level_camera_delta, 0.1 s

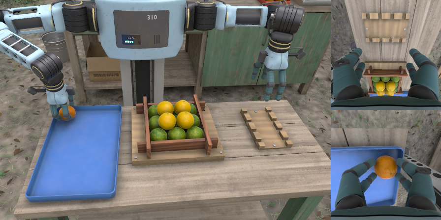R -344 642 741, -2 97 22, -9 -22 97, 42, tips 19 -29 131, 19 29 131, -19 30 131, -19 -30 131. L 339 492 711, 0 100 0, 10 0 -99, 100, tips 19 58 131, 19 -58 131, -19 -58 131, -19 58 131. Base. Camera 692, 2 65 76, 100 -3 0

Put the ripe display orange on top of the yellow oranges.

R500504500500500500481t500505500i500495500m500497500r500502499 L500500500500500500499t500499500i500500500m500500500r500500500 B500500500
